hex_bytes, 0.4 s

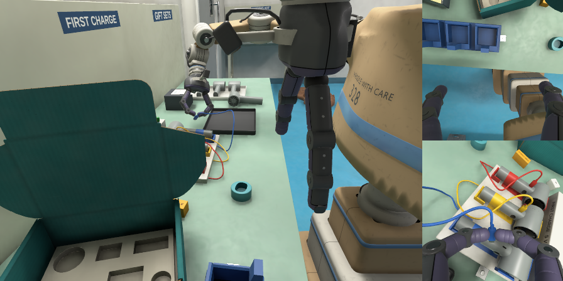R -66 314 775, -5 73 -68, -90 -33 -30, 5, tips 0 -12 132, 0 10 132. L 88 146 239, 0 100 0, 4 0 100, 126, tips 0 75 146, 0 -74 147. Base. Camera 419, -2 47 88, 100 5 0

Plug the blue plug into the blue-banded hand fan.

9155B985499C5483FEFFF80081B7DD8007E77D97FD8057FE800800800000800800800800800800800800800
